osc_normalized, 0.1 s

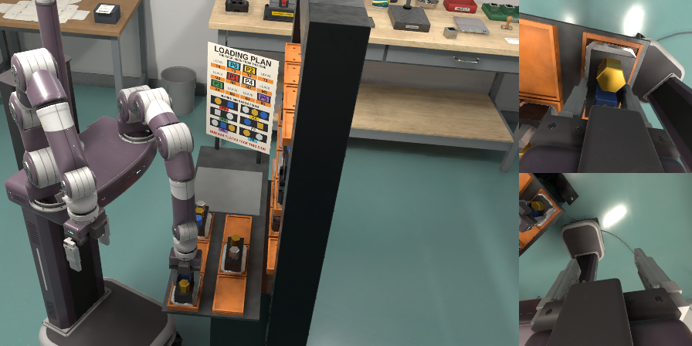R 274 -291 360, 0 1 -100, -1 -100 -1, 94. L 374 -13 45, 0 0 -100, -91 -42 0, 56. Base. Camera 1048 -1012 1399, -33 72 -60, 88 46 7

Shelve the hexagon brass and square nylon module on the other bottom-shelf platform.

[0.002, 0.000, -0.001, 0.000, 0.000, 0.000, -1.00, -0.004, 0.002, 0.049, 0.000, 0.000, 0.000, 0.03, 0.000, 0.000, 0.000]
